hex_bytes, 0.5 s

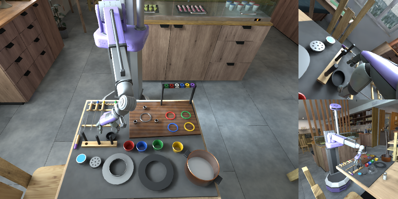R -196 762 495, 0 100 0, -100 0 -1, 70, tips 15 5 122, 23 90 123, 6 90 123, -9 31 78, -19 32 70. Base. Camera 841, 2 72 69, 100 -3 0

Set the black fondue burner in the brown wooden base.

8107DD85B7ED7F884C3F0800800800800800800800800800800800800800800800800800800
